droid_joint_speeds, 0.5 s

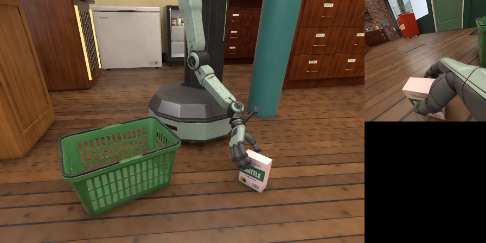R joints -73 8 52 -78 -33 162, 340 514 132, 14 75 -65, 98 -19 0, 78, tips 20 8 149, 27 105 150, 5 105 150, -16 105 145. Torso joints 153. Camera 1101 649 656, -75 -50 -44, -56 83 0

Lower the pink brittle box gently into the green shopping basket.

[0.00, 0.00, 0.00, 0.00, 0.00, 0.00, 0.40, 0.000, 0.007, 0.000, 0.000, -0.008, 0.000, 0.000, -0.015, 0.000, 0.000, -0.014, 0.000, 0.000]
